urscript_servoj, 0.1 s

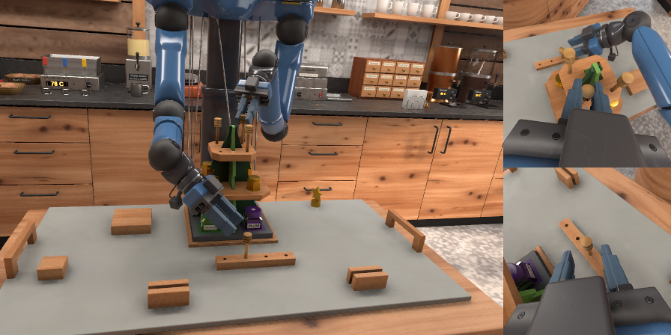R joints 3 35 58 48 -71 -70, 725 -93 115, 39 68 -62, 87 -50 0, 42. L joints -31 13 135 -1 -96 0, 503 -36 313, 68 -39 -63, -50 -87 0, 17. Torso joints 666. Base. Camera 1493 -255 541, -91 23 -34, 22 97 8
servoj([0.0515, 0.6111, 1.0118, 0.8346, -1.2387, -1.2225]) # right
rq_move(140) # right
servoj([-0.5428, 0.2247, 2.3528, -0.0161, -1.6824, 0.0067]) # left
rq_move(208) # left
set_torso([0.666])
set_base([0.000, 0.000, 0.0000])

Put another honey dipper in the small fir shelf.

servoj([-0.5429, 0.2101, 2.3450, -0.0162, -1.6607, 0.0070]) # left
rq_move(255) # left
set_base([0.000, 0.000, 0.0002])
